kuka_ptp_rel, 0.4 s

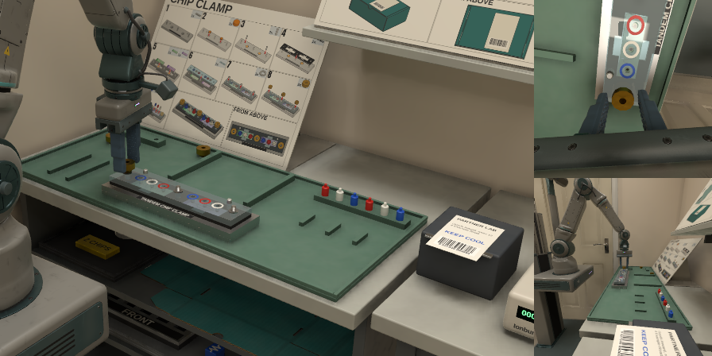R joints -9 20 4 123 -3 37 94, 455 89 66, 0 0 -100, -98 -20 0, 37. Torso joints 452. Camera -498 -769 620, 78 47 -42, 53 -85 4

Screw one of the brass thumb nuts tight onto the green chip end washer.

PTP_REL {A1 9.15, A2 0.46, A3 10.46, A4 0.18, A5 -5.69, A6 0.08, A7 -43.82}
